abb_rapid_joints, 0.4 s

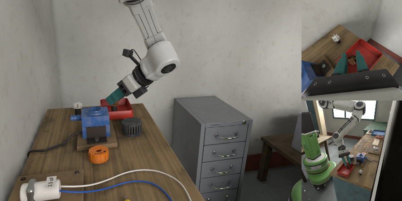R joints -5 85 132 116 -6 -64 66, 715 -294 838, 61 -46 -65, -61 -80 0, 28. Torso joints 486. Camera 789 489 1100, -23 -92 -32, -97 24 2
MoveAbsJ [-5.1,85.2,132.4,115.7,-6.3,-64.0,65.6], vmax, fine, tool0;
g_MoveTo 28.4;
Set_torso [485.6];

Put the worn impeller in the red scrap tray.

MoveAbsJ [-5.6,84.5,132.2,115.5,-5.9,-63.9,66.2], vmax, fine, tool0;
g_MoveTo 13.6;
